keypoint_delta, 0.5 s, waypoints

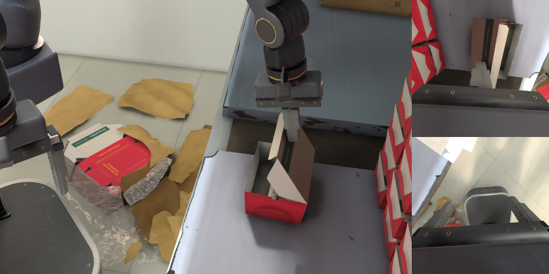R -225 431 400, 0 100 0, -82 0 -57, 110. L 174 555 698, 21 98 -6, -94 22 25, 0. Camera 709, 1 63 78, 100 -2 0

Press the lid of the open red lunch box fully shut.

R500500500500500500500500500 L502567500451502514452510514
